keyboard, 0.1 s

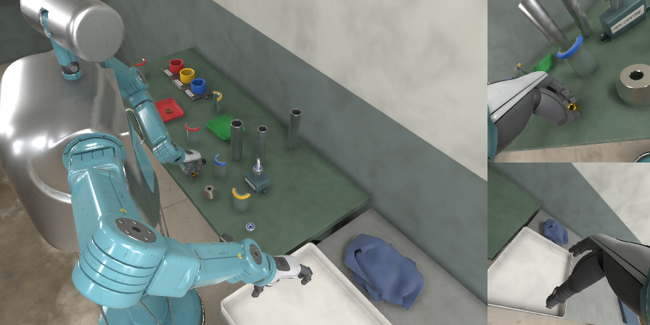R 100 840 423, 0 100 0, 94 0 35, 96, tips 15 -12 123, 21 106 124, 4 106 125. L -171 1104 1013, 0 100 0, -56 0 -83, 15, tips 15 -29 125, 24 -58 126, 6 -60 125. Base. Camera 1974, 1 72 70, 100 -2 0

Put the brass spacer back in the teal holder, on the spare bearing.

L> d2 r15 s1 e2 x14 thumb 0 -1 -1
